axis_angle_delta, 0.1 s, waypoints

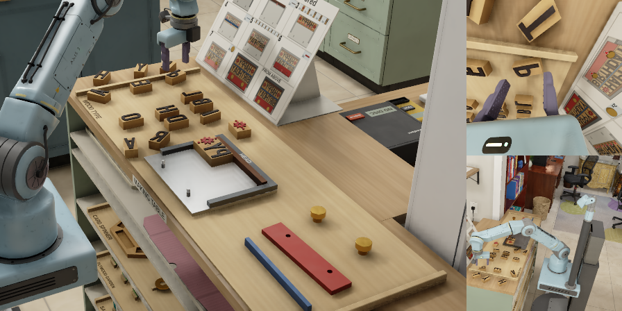R 595 345 61, -1 0 -100, 94 35 -1, 60. Camera -199 -1320 860, 43 75 -51, 88 -48 3

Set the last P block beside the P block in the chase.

position: -0.2 -0.1 -1.7
